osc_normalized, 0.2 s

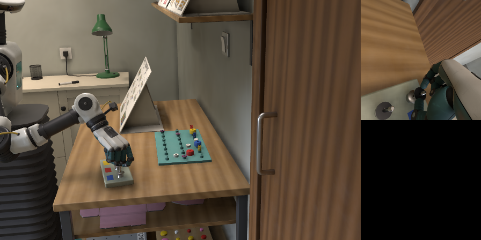R 504 -530 54, 0 0 -100, 76 -65 0, 10, tips 16 29 107, 18 63 108, 6 45 64, -10 42 57, -21 41 52. Base. Camera 561 -1761 594, 11 95 -30, 99 -13 -3

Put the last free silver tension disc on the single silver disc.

[0.000, 0.002, -0.086, 0.000, 0.000, 0.000, 1.00, 0.000, 0.000, 0.000, 0.000, 0.000, 0.000, 0.000, 0.000, 0.000, 0.000, 0.000, 0.000, 0.000, 0.000, 0.000, 0.000, 0.000, 0.000]
